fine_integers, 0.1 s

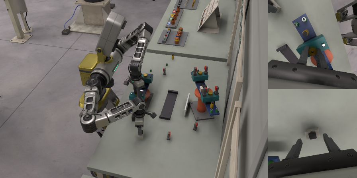R 363 -313 914, 0 0 -100, 25 -97 0, 66. L 284 -104 1003, 0 0 -100, -76 65 0, 24. Base. Camera 743 -1414 2206, -26 72 -64, 95 30 -5
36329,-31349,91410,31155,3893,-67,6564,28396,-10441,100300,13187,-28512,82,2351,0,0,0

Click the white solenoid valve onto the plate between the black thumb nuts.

36331,-31361,91374,31156,3892,-72,6564,28400,-10453,100305,5895,-30843,79,0,6,-1,0
